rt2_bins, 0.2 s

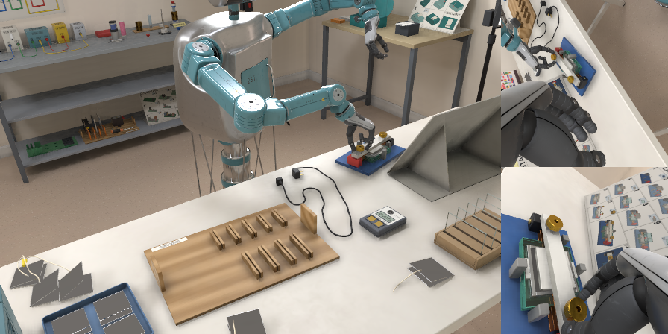R 560 -66 72, 0 0 -100, 88 48 0, 17, tips 16 25 124, 16 69 125, 6 44 69. L 496 368 271, 61 29 -73, 0 93 36, 22, tips 15 -28 124, 24 -65 125, 7 -66 125. Base. Camera 959 -1383 785, -47 73 -50, 86 51 -6

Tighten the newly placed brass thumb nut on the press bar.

0 128 128 127 128 128 128 228 119 133 128 136 124 128 128 128 128 128 128 128 128 128 128 197 128 128 128 128 128 128 128 128 128 128 128 128
